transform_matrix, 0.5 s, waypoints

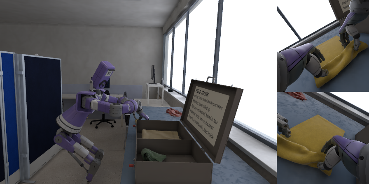R 565 -74 28, -20 18 -96, 98 9 -18, 40, tips 14 19 124, 21 74 125, 4 74 125, -13 75 122. L 530 71 52, 24 -18 -95, -96 8 -26, 35, tips 15 -22 124, 21 -72 125, 4 -72 125, -13 -72 122. Base. Camera 475 -1727 543, 2 99 -12, 100 -2 3
right matrix: -0.058 0.979 -0.197 0.565 0.980 0.094 0.178 -0.074 0.192 -0.183 -0.964 0.028; gripper: 0.040; thumb: 0.014 0.019 0.124; index: 0.021 0.074 0.125; middle: 0.004 0.074 0.125; ring: -0.013 0.075 0.122
left matrix: -0.123 -0.962 0.242 0.530 -0.981 0.081 -0.177 0.071 0.151 -0.259 -0.954 0.052; gripper: 0.035; thumb: 0.015 -0.022 0.124; index: 0.021 -0.072 0.125; middle: 0.004 -0.072 0.125; ring: -0.013 -0.072 0.122
base: 0.000 0.000 0.000

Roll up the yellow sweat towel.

right thumb: 0.015 0.019 0.124; index: 0.021 0.073 0.125; middle: 0.004 0.073 0.125
left matrix: -0.136 -0.937 0.322 0.505 -0.981 0.082 -0.176 0.071 0.138 -0.340 -0.930 0.039; gripper: 0.029; thumb: 0.015 -0.024 0.124; index: 0.021 -0.069 0.125; middle: 0.004 -0.069 0.125; ring: -0.013 -0.070 0.122
